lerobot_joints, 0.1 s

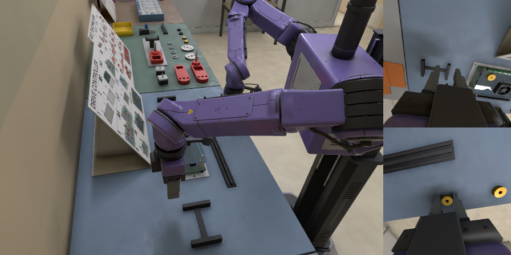R joints 119 41 54 137 -65 -75 96, 323 -117 14, 0 0 -100, 24 -97 0, 29. L joints 147 38 21 97 -25 -79 58, 520 320 132, 0 0 -100, 24 -97 0, 36. Torso joints 656. Base. Camera 478 766 696, 0 -77 -64, -100 -2 3
{"right_j1.pos": 118.7, "right_j2.pos": 40.7, "right_j3.pos": 54.3, "right_j4.pos": 136.8, "right_j5.pos": -65.3, "right_j6.pos": -75.1, "right_j7.pos": 95.6, "right_grip.pos": 31, "left_j1.pos": 147.4, "left_j2.pos": 38.3, "left_j3.pos": 20.6, "left_j4.pos": 96.5, "left_j5.pos": -25.2, "left_j6.pos": -78.9, "left_j7.pos": 58.1, "left_grip.pos": 38, "t1.pos": 655.9, "forward.pos": 0.0, "left.pos": 0.0, "turn_left.pos": 0.0}

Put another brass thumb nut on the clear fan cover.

{"right_j1.pos": 118.7, "right_j2.pos": 40.8, "right_j3.pos": 54.2, "right_j4.pos": 136.8, "right_j5.pos": -65.3, "right_j6.pos": -75.1, "right_j7.pos": 95.6, "right_grip.pos": 0, "left_j1.pos": 147.4, "left_j2.pos": 38.3, "left_j3.pos": 20.6, "left_j4.pos": 96.5, "left_j5.pos": -25.2, "left_j6.pos": -78.9, "left_j7.pos": 58.1, "left_grip.pos": 38, "t1.pos": 655.9, "forward.pos": 0.0, "left.pos": 0.0, "turn_left.pos": 0.0}
